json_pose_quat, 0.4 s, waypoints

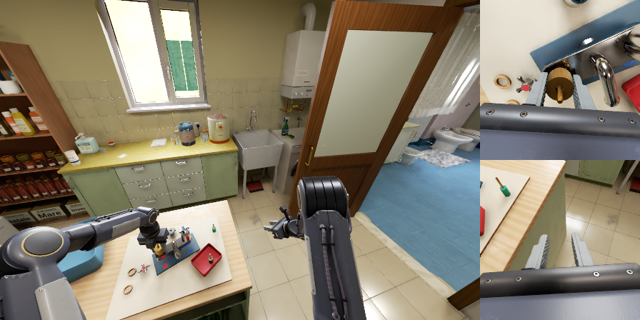R 561 -225 140, 64 43 -64, 56 -83 0, 34. L 544 302 87, 0 0 -100, -4 -100 0, 35. Base. Camera 63 -12 822, 85 -12 -51, -13 -99 0
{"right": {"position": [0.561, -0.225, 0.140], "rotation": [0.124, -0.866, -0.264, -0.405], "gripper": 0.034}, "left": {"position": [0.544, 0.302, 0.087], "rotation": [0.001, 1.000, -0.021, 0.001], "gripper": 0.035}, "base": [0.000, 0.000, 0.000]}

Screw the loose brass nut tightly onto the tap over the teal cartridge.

{"left": {"gripper": 0.049}}
